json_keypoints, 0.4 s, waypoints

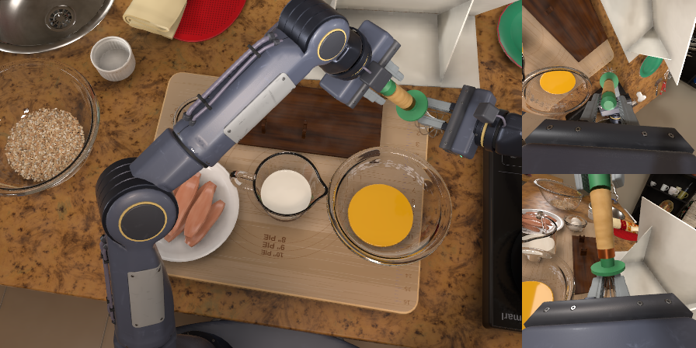R 567 -192 1083, 39 81 -43, 90 -23 37, 17. L 540 -119 1195, 18 -56 -81, 73 -48 49, 35. Base. Camera 119 3 1914, 33 7 -94, 14 -99 -2
{"right": {"points": [520.4, -289.2, 1135.3, 550.6, -187.4, 1076.4, 583.5, -195.9, 1090.0]}, "left": {"points": [518.7, -51.9, 1292.7, 560.1, -131.8, 1208.7, 520.2, -105.4, 1181.9]}, "base": [0.0, 0.0, 0.000]}

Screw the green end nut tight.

{"right": {"points": [520.3, -289.1, 1135.6, 558.0, -189.1, 1080.0, 576.0, -193.8, 1087.4]}, "left": {"points": [520.8, -51.6, 1293.5, 568.2, -112.1, 1197.3, 514.8, -124.2, 1194.2]}}
